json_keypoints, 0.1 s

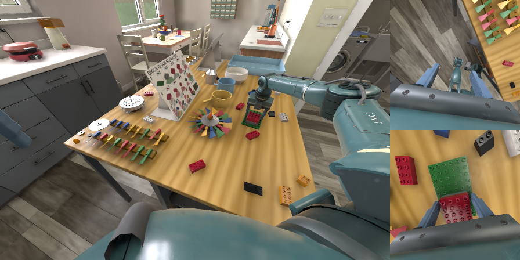R 554 -548 843, 11 -13 -99, -76 -65 0, 73. L 356 247 1121, 1 2 -100, 10 -100 -2, 73. Base. Head -20 44. Camera 107 -28 1296, 68 -25 -69, -34 -94 0
{"right": {"points": [540.6, -532.5, 961.4, 589.0, -517.6, 843.1, 518.6, -577.9, 843.0]}, "left": {"points": [355.3, 244.9, 1241.4, 360.8, 200.7, 1120.5, 351.8, 293.8, 1122.3]}, "base": [0.0, 0.0, 0.000], "head": [-0.350, 0.763]}

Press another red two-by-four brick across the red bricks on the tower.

{"right": {"points": [533.2, -524.8, 986.2, 575.7, -517.5, 868.0, 515.8, -563.9, 867.9]}, "left": {"points": [355.1, 245.2, 1241.0, 360.5, 200.9, 1120.2, 351.6, 294.0, 1121.9]}, "base": [0.2, -0.1, 0.000], "head": [-0.348, 0.763]}
